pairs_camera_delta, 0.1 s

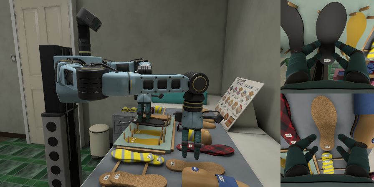R 168 183 577, 0 98 18, -29 17 -94, 52, tips 18 -34 131, 19 34 131, -19 34 131, -19 -34 131. L 22 120 846, 1 99 17, -16 17 -97, 32, tips 18 25 130, 19 -23 130, -19 -23 130, -19 23 130. Base. Camera 366, 0 -99 -17

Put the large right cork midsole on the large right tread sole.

R: position x=+0 y=+6 z=+1 grip=+1 thumb thumb_x=+0 thumb_y=+0 thumb_z=+0 index index_x=+0 index_y=+0 index_z=+0 middle middle_x=+0 middle_y=+0 middle_z=+0 | L: position x=+0 y=+3 z=+1 grip=-14 thumb thumb_x=+0 thumb_y=-20 thumb_z=-7 index index_x=+0 index_y=+29 index_z=-13 middle middle_x=+0 middle_y=+28 middle_z=-12 ring ring_x=+0 ring_y=-29 ring_z=-13 | base forward=+0 left=+0 turn_left=+0.0
